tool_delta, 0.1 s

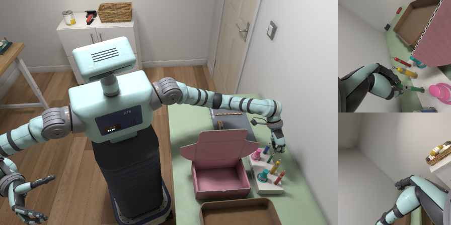R -319 535 231, 99 -10 10, 10 2 -99, 81, tips 13 -10 103, 18 89 104, 3 90 105. L 475 846 581, 19 98 6, -30 0 95, 7, tips 13 -29 105, 20 -49 105, 6 -49 106. Base. Camera 1804, -1 72 70, 100 2 0

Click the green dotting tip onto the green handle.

R500500500 L502500504503499499493t500487496i499505499m499506498 B500500500
